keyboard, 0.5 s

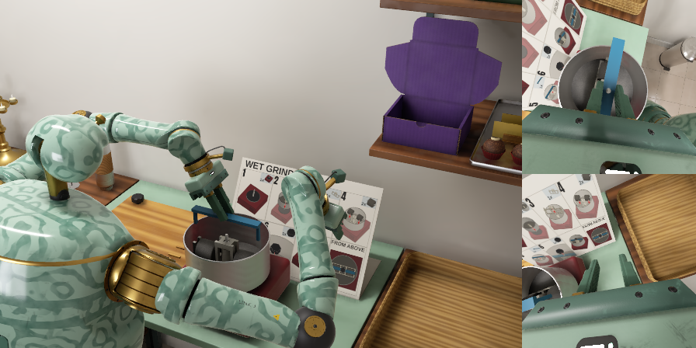R 145 844 1242, 33 82 46, 81 0 -59, 36. L -102 861 1350, 45 87 -22, -44 0 -90, 21. Base. Camera 1133, -1 49 87, 100 2 0

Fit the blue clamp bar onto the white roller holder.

L> a2 f34 e1 x21
